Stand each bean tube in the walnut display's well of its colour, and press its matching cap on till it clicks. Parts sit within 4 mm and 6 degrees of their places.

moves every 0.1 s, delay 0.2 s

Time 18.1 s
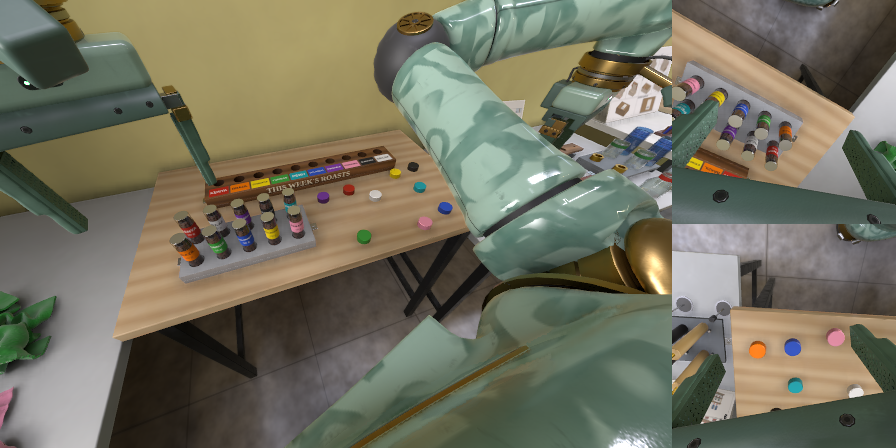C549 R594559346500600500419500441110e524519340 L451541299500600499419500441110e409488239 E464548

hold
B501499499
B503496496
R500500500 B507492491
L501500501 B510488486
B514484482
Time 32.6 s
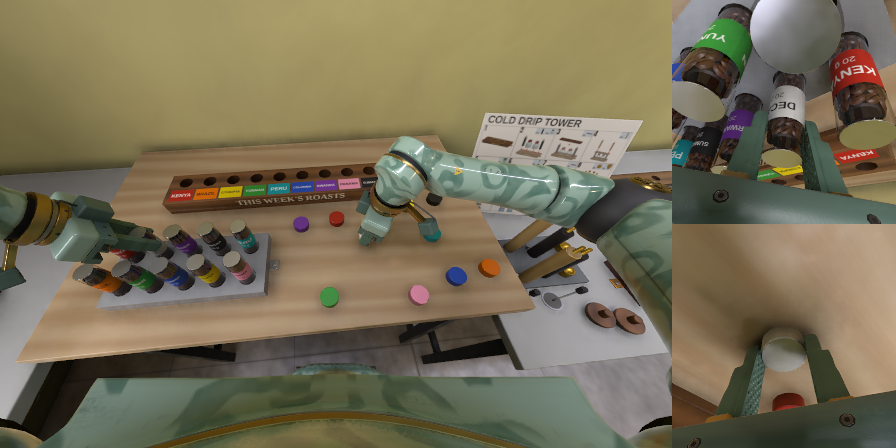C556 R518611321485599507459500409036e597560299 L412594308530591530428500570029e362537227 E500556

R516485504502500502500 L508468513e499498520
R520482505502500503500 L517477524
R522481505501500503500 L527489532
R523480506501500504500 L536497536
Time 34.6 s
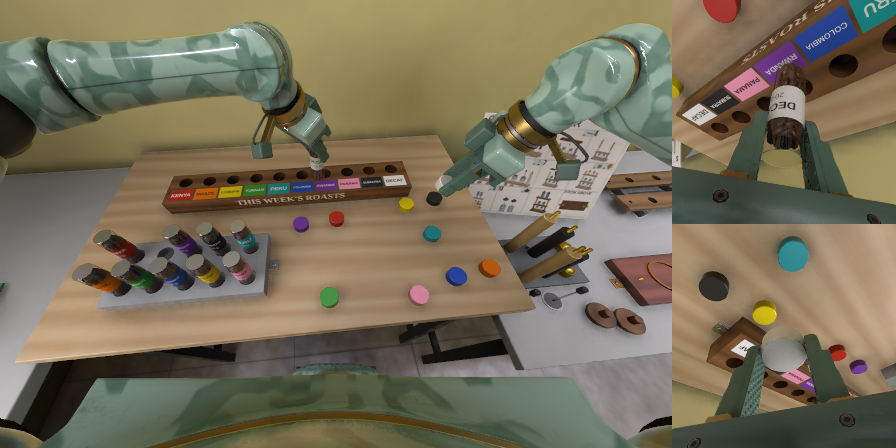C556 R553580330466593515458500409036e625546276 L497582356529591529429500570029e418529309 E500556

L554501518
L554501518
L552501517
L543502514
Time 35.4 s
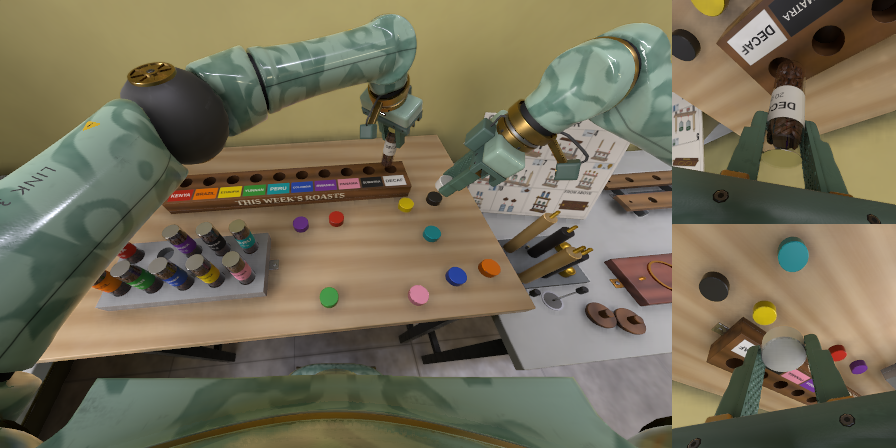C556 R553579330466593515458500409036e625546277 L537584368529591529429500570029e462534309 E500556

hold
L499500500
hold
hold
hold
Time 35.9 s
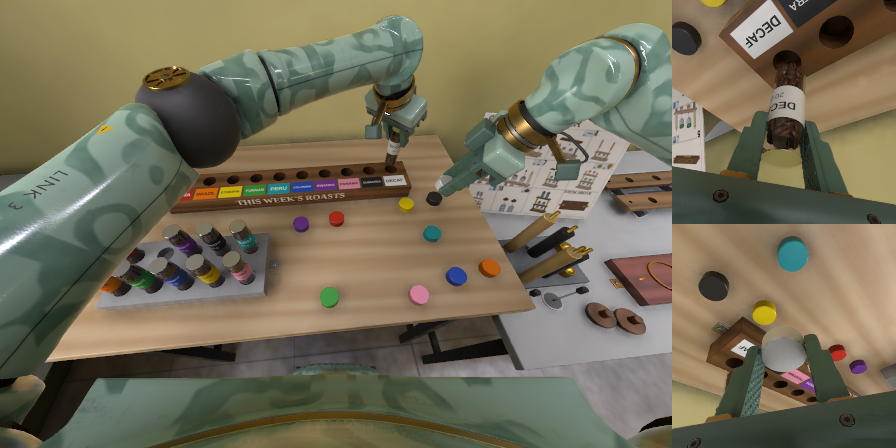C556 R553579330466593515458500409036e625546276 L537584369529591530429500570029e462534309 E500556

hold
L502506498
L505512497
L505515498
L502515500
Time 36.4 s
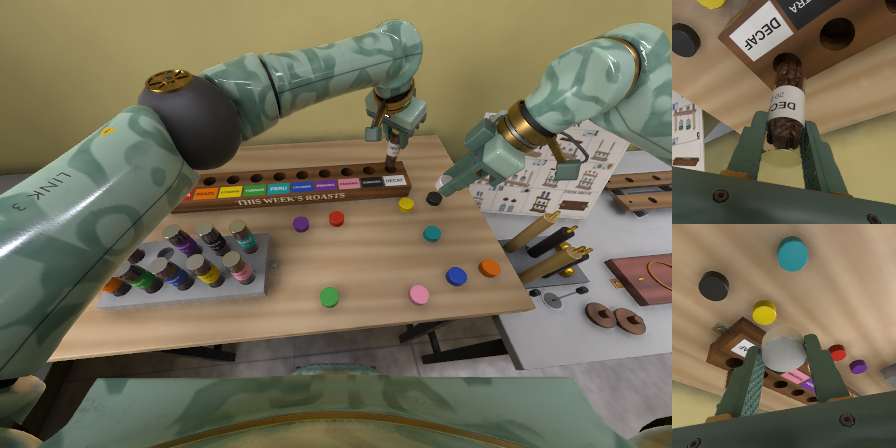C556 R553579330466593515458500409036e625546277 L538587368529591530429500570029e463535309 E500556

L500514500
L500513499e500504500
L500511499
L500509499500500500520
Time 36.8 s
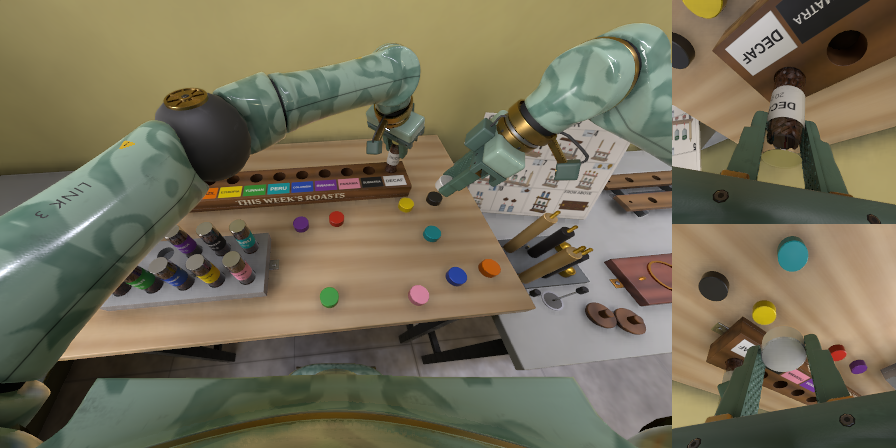C556 R553579330466593515458500409036e625546276 L539593368529591530428500570029e464538308 E500556

hold
L499501500
hold
hold
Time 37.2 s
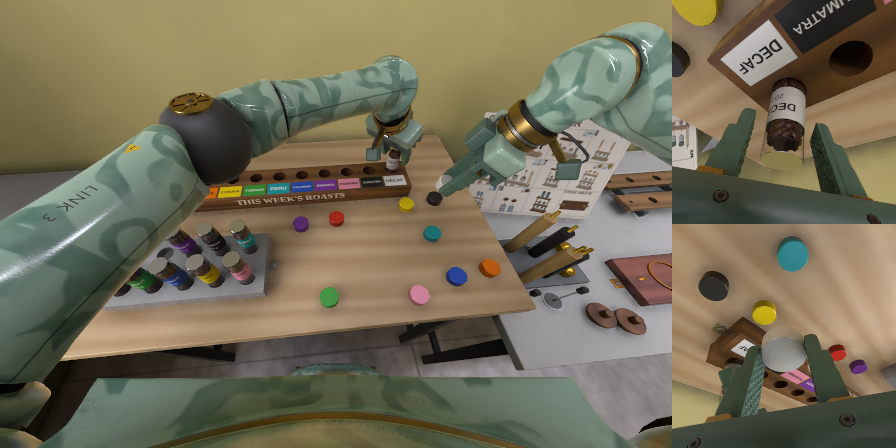C556 R553579330466593515458500409036e625546277 L539595368529591530429500570049e464539308 E500556

hold
hold
L500499499
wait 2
R500499505 L500488499
R500499511 L500477498
R499499519 L495468496500501500500
R498499526501500500500 L489467493500502500500
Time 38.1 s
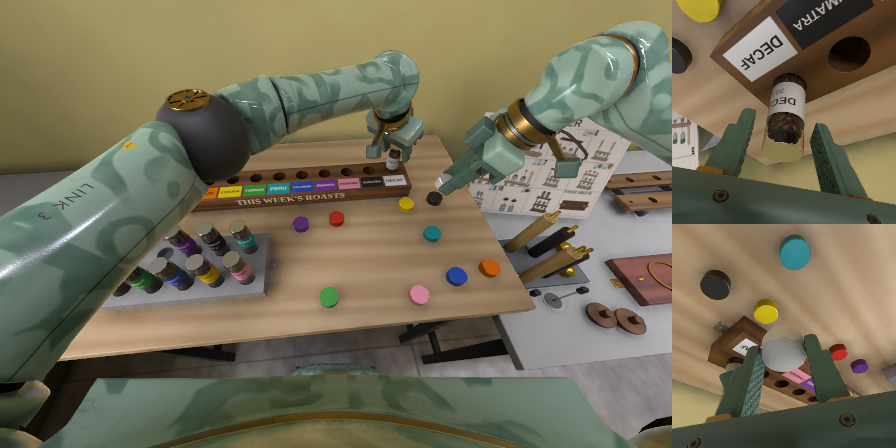C556 R553579333466593515458500409036e624546278 L539591368529591530429500570049e464537309 E500556

R495498531 L477476486500504500500
R492497534 L467488478500505500500e448487508
R489498534 L458496473500507500500e439490505
R486498533 L454499471499508500500
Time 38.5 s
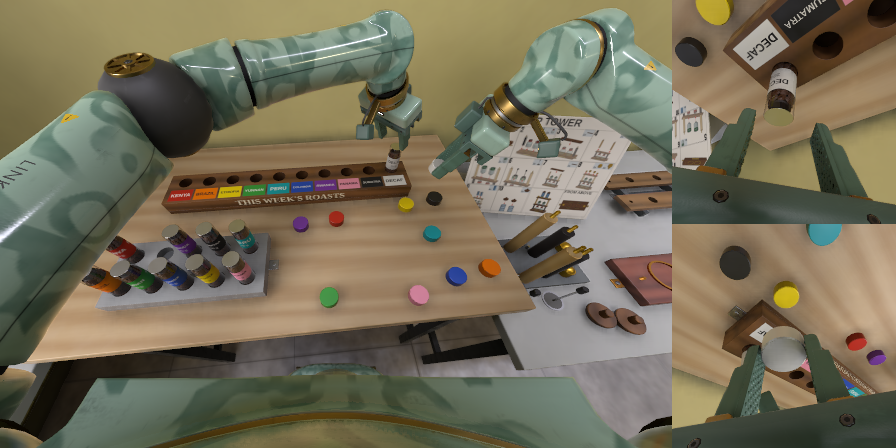C556 R551579345466593515458500409036e618546286 L530581363531590529432500573049e449530312 E500556

R482498531 L452501469499507500500
R480498530 L453500469499507500500
R479500526 L453500469499508501500
R480501521501500500500 L453501470499508501500
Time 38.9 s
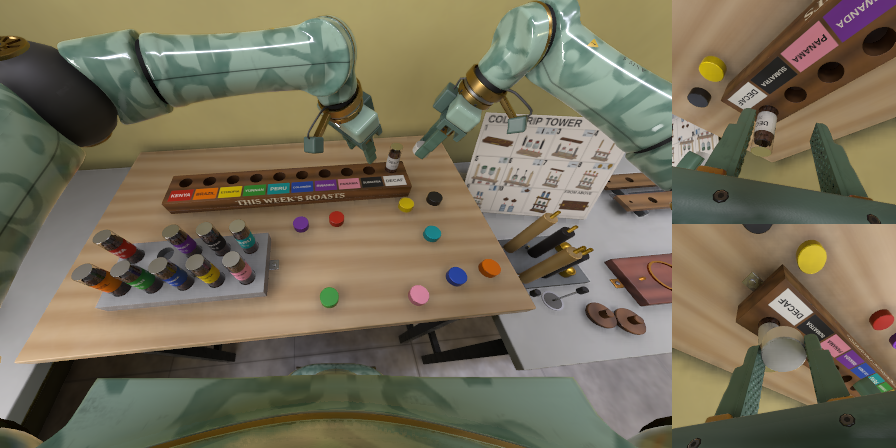C556 R544578359466593515459500409036e608545296 L510580351534590526440500580049e423529310 E500556

R484502515 L453501469499508500500
R489502510 L452501469499508500500
R494500504 L452501469499508501500
L453501469499508501500
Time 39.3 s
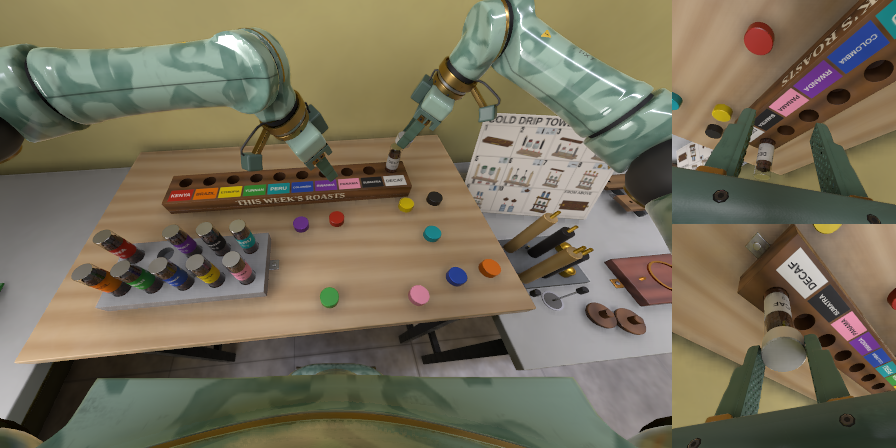C556 R537579366466593516459500409036e599544301 L490580338537590522450499586049e401530302 E500556

L454501469499508500500
R500500500 L453501469499507500500
L453501470499507500500
L453501470499508501500
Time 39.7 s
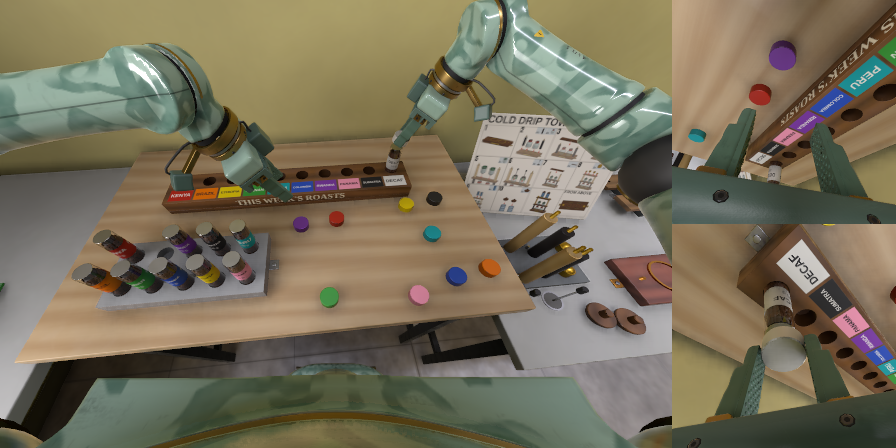C556 R537579367466593516459500409036e599544302 L470580326539590518459499591049e382532287 E500556

L453501470499508501500
L455501471499507500500
R500499499 L464502476499506500500
L475503483500505500500
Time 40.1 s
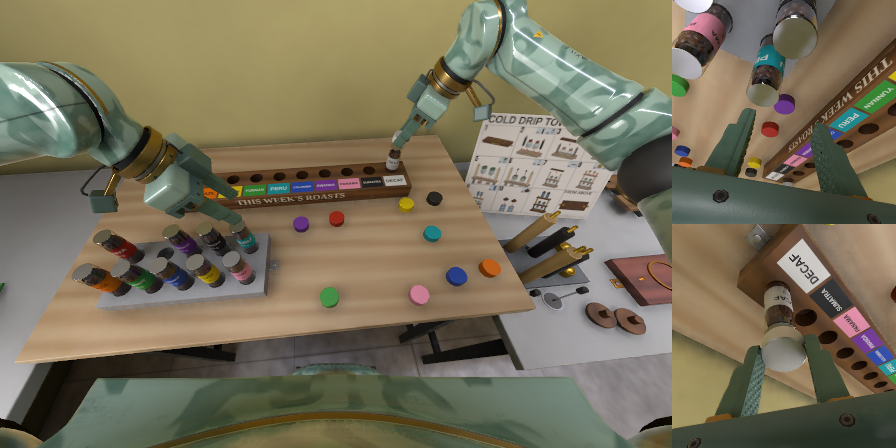C556 R537579367466593516459500409036e599544302 L451580314541590514469500595049e368534266 E500556

L487503491
hold
L499500499499500501500
hold
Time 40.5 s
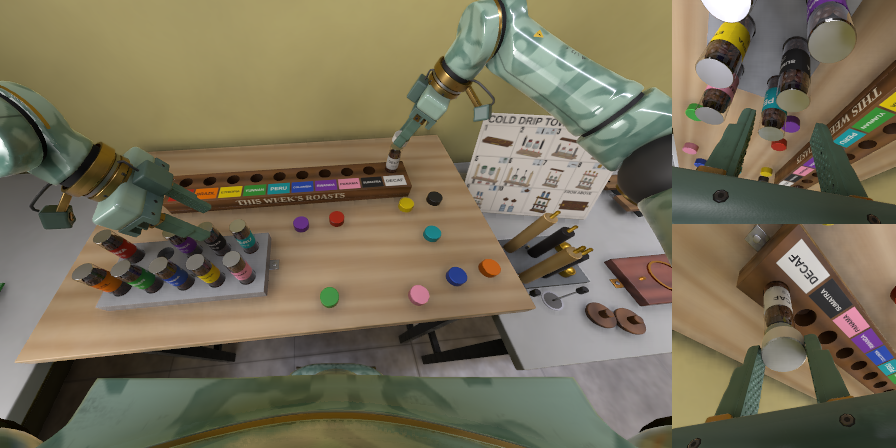C556 R537579367466593516459500409036e599544302 L444581309541590512473500596049e365535257 E500556

hold
R501506500 L497509501
R501512501 L495519502
R498511502 L496525501
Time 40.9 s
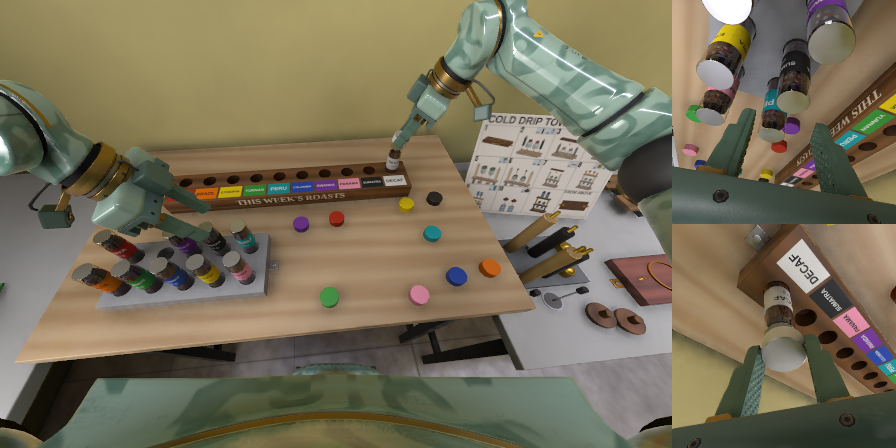C556 R537580367466593516459500409036e599545302 L443583309541591511473500596049e365535257 E500556

R495505502499500499500 L499524500
R496503501497500495500 L500518500
R499503500496500490500 L500512500500500500472
R500506500495500487500 L500506499
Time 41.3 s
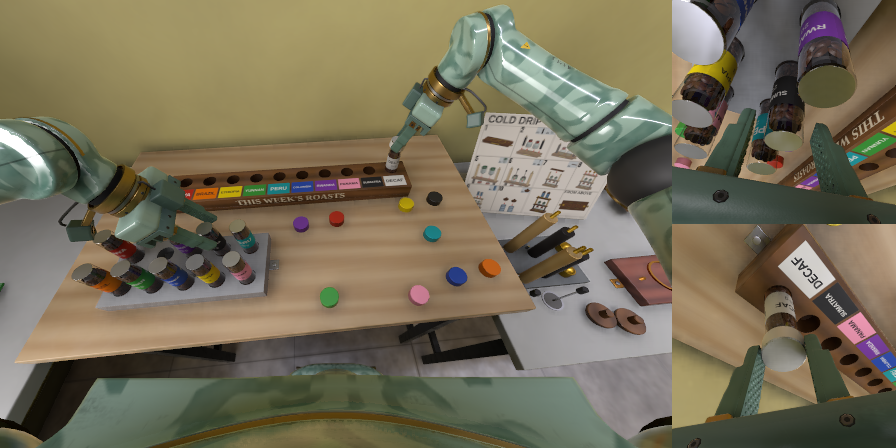C556 R536584367469594514459500409036e596545303 L442593310541591511473500596049e364538257 E500556

R501508499495500488500
R501510499497500492500
R501510499499500497500
R502510499 L500500500
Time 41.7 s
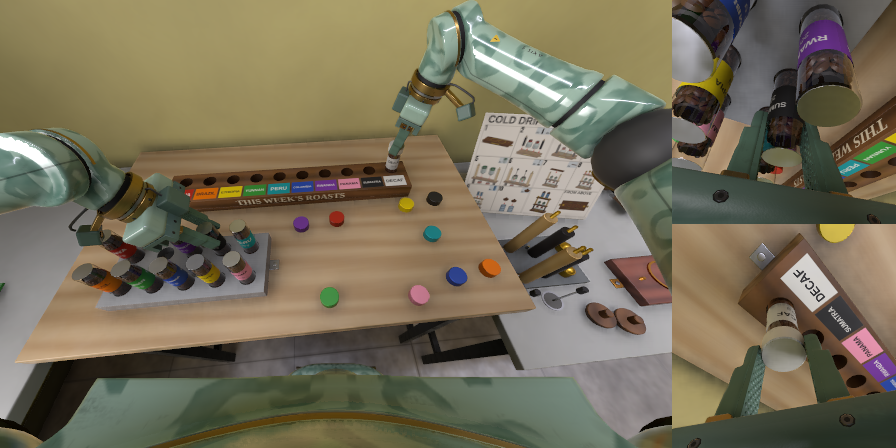C556 R536586368484598508459501409036e590541307 L442594310541591511473500596029e365538257 E500556

L500500501500500500490
hold
hold
hold
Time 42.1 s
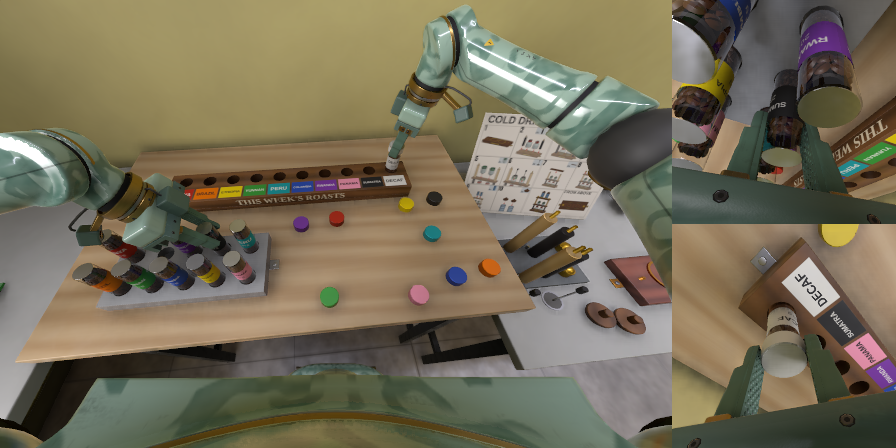C556 R536588368484598508459501409036e590542307 L442594310541591511473500596029e365538257 E500556

hold
R500501500
R500499500499500500518
R500498500
hold
R500499499501500500500
R500497500
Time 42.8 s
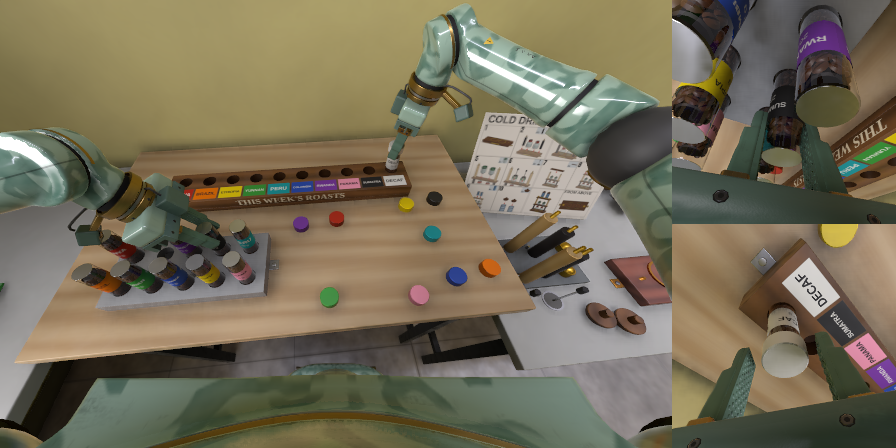C556 R536587367484599507459500409054e589541307 L442594310541591511473500596029e364538256 E500556

R498488501
R495479501
R496483500
R498493500
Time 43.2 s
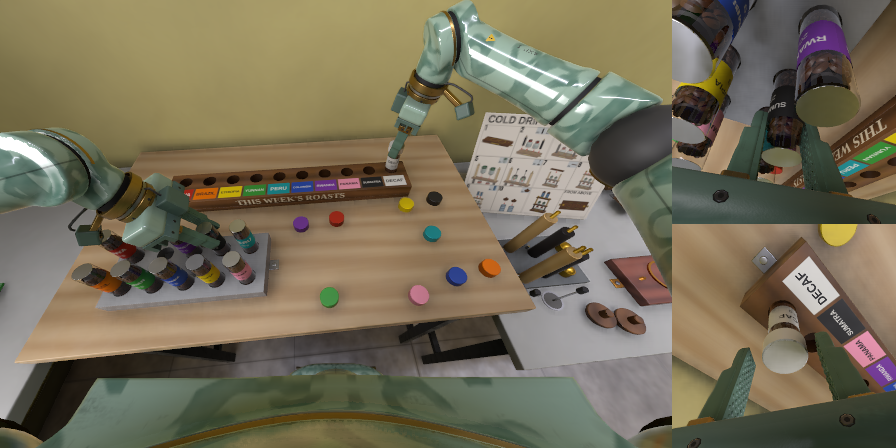C556 R535584368484598508459500409054e588538307 L442594310541591511473500596029e364538256 E500556

hold
R500500500500500500460
R500500499500500500460
R501500499500500500469
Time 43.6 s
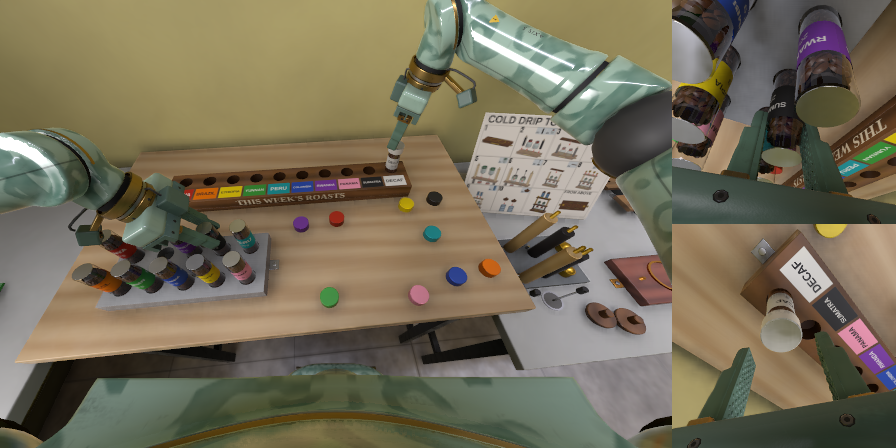C556 R534581368484598507459500409054e588537307 L442594310541591511473500596029e364538256 E500556

hold
R500500500
R500503500
R500506500
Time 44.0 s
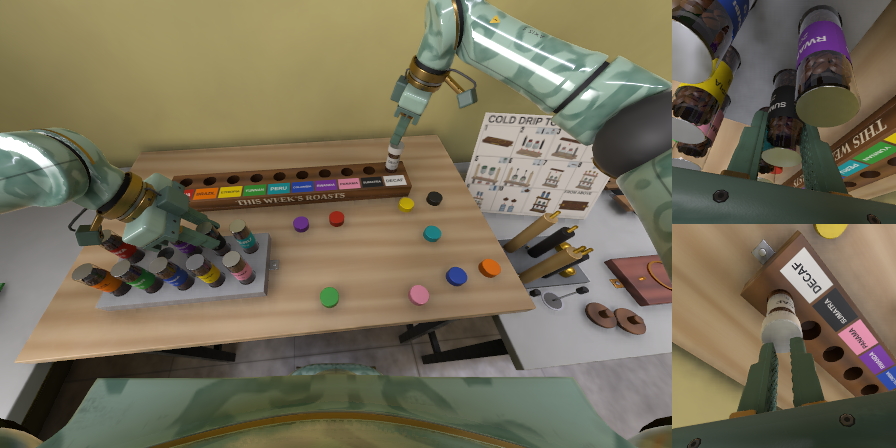C556 R535581368484598507459500409013e588538307 L442594310541591511473500596029e364538256 E500556

R500508499
R500509499
R500512499
R500515499
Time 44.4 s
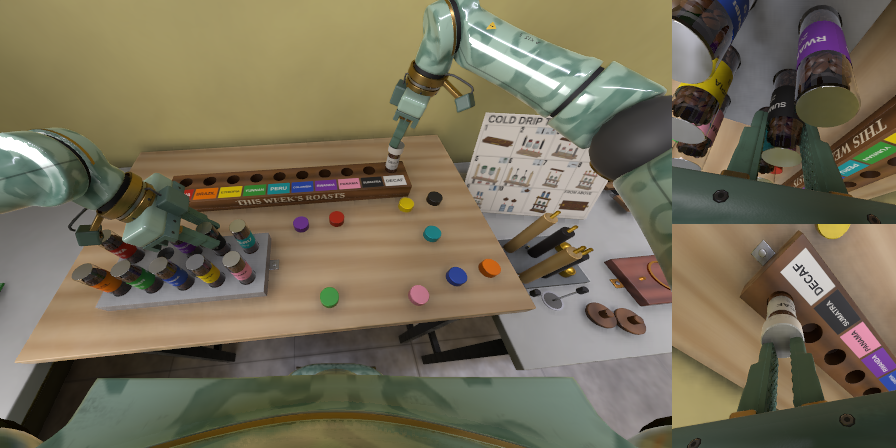C556 R535583368484598508459501409013e588539307 L442594310541591511473500596029e365538257 E500556

R500515500
hold
L501500501
hold
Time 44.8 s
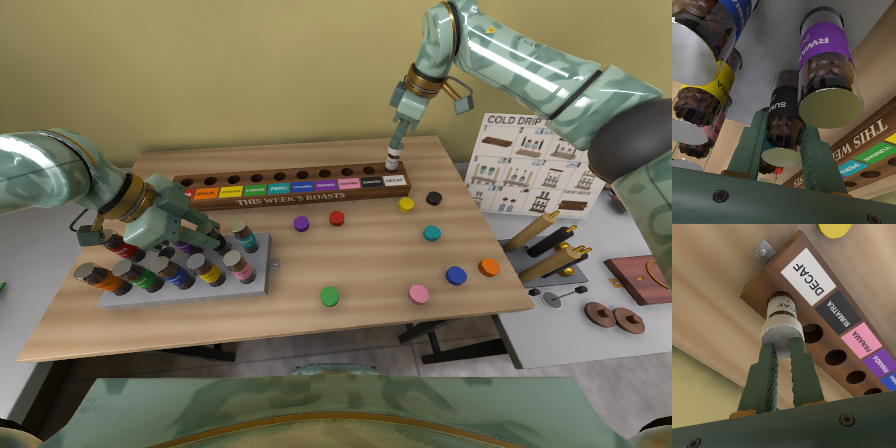C556 R535584369484598508459501409013e588539308 L442594310541591511473500596029e365539257 E500556

R500514499 L501498501
R500506499 L500490501
R501497499499500500540 L501480503
R504491497499500500540 L505472509
R508487494500500500538 L510469515e507489520
